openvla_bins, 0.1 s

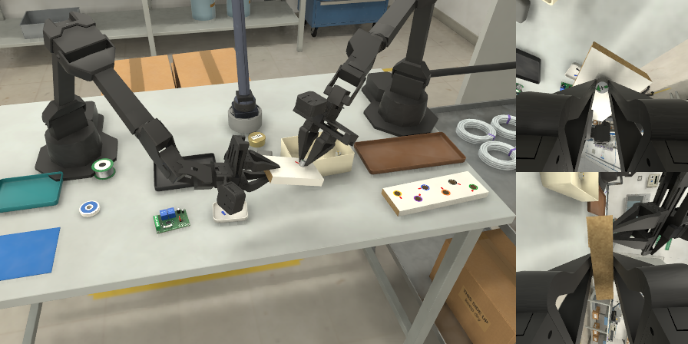R 34 -2 885, 92 0 38, 22 -82 -53, 17. L 102 -27 914, -44 84 30, 67 53 -52, 14. Camera 1562, 0 -76 -65

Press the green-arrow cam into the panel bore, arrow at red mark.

128 128 128 127 128 128 28 128 128 128 128 128 128 15
